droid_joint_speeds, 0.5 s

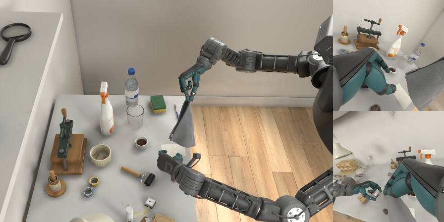R joints 67 27 -39 94 64 -70 65, 631 -26 1088, -1 76 -64, 100 1 0, 0, tips 15 39 125, 17 52 126, 6 45 63, -10 43 56. L joints 57 27 -36 64 94 -61 15, 695 115 920, -22 -80 -55, -97 26 0, 22, tips 15 -21 124, 15 -73 125, 6 -43 74, -10 -41 66. Torso joints 375. Base. Camera 799 1005 2061, -6 -70 -71, -100 3 5

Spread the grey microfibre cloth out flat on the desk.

[0.00, 0.00, 0.00, 0.00, 0.00, 0.00, 0.00, 1.00, 0.000, 0.000, 0.000, 0.000, 0.000, 0.000, 0.000, 0.000, 0.000, 0.000, 0.000, 0.000, 0.00, 0.00, 0.00, 0.00, 0.00, 0.00, 0.00, 0.77, 0.000, 0.000, 0.000, 0.000, 0.000, 0.000, 0.000, 0.000, 0.000, 0.000, 0.000, 0.000, 0.000, 0.000, 0.000, 0.000]
